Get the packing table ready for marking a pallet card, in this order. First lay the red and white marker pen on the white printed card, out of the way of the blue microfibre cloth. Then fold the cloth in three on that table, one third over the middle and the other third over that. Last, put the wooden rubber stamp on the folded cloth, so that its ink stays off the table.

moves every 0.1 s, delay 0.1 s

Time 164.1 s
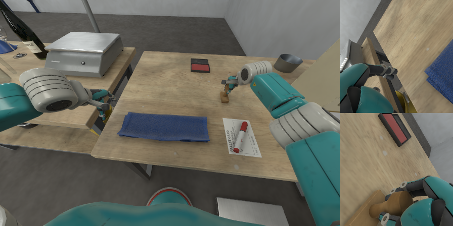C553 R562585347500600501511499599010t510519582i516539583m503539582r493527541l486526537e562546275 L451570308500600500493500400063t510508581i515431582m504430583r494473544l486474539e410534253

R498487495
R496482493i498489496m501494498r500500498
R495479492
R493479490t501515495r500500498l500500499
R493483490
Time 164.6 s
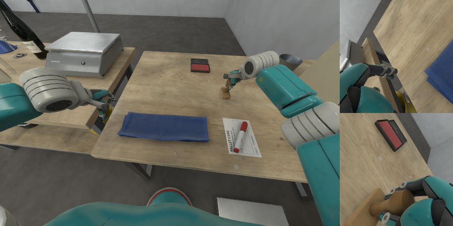C553 R560576345500600501511499599009t510519581i517539583m505538582r494527539l486526535e566544273 L451570308500600500493500400063t510508581i515431582m504430583r494473544l486474539e410534253

R496488492e502500498
R498494496e497502501
hold
R500499498
hold
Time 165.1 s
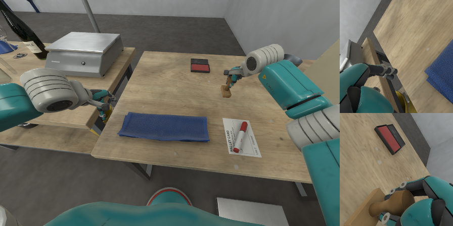C553 R558573343500600501511499599009t510519582i517539583m505537582r494527538l486526535e567544272 L451570308500600500493500400063t510508581i515431582m504430583r494473544l486474539e410534253

R499499497
R494499494
R487499490
R475499483
R464499478
R458498474
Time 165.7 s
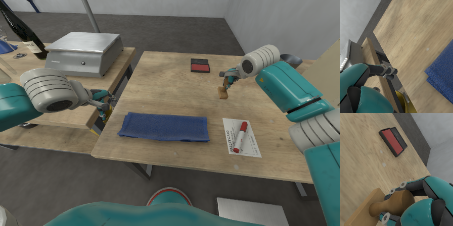C553 R550573338500600501511499599009t510519582i517539583m505537582r494527538l486526535e569546270 L451570308500600500493500400063t510508581i515431582m504430583r494473544l486474539e410534253

R455498473
R455498472
R455499472
R455499472t502516495r500501499l500501499
R455498473
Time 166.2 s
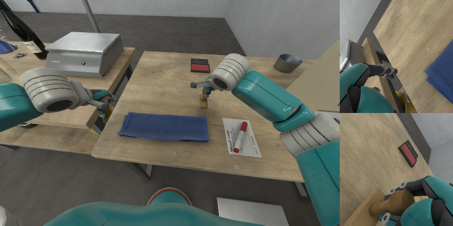C553 R527573325500600501511499599009t510519582i517539583m505537582r494527538l486526534e564549272 L451570308500600500493500400063t510508581i515431582m504430583r494473544l486474539e410535253

R456498473
R457500474e475496513
R460504475e476490513
R465507478e477490511
R473511482e481494508
